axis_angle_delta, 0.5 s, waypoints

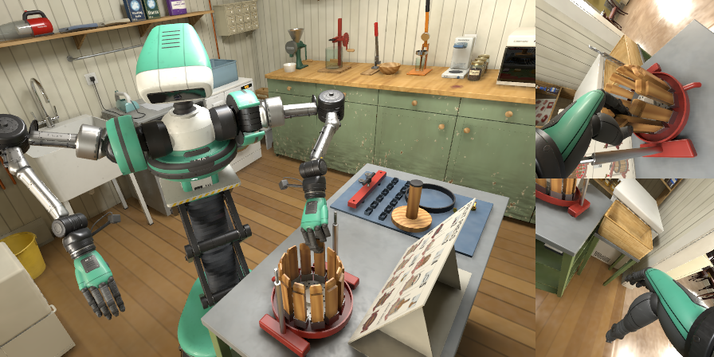R 367 -346 136, 0 -1 -100, 96 26 0, 96, tips 15 -12 123, 21 105 125, 4 106 125, -12 107 122, -28 104 102. L 503 219 161, 26 17 -95, -67 74 -5, 9, tips 15 -34 124, 23 -58 126, 6 -59 125, -10 -43 56, -22 -42 51. Base. Camera 1110 -140 808, -81 30 -50, 41 91 -10

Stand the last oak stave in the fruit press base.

right position: 0.0 0.0 0.0; thumb: 0.0 0.0 0.0; index: 0.0 0.1 0.0; middle: 0.0 0.0 0.0; ring: 0.0 0.0 0.0; little: 0.0 0.0 0.0
left position: -0.1 0.0 -1.9; gripper: 0.0; thumb: 0.1 -0.6 -0.2; index: -0.1 0.4 -0.2; middle: 0.0 0.3 -0.2; ring: 0.0 0.0 0.0; little: 0.0 0.0 0.0
base: 0.0 0.0 0.0
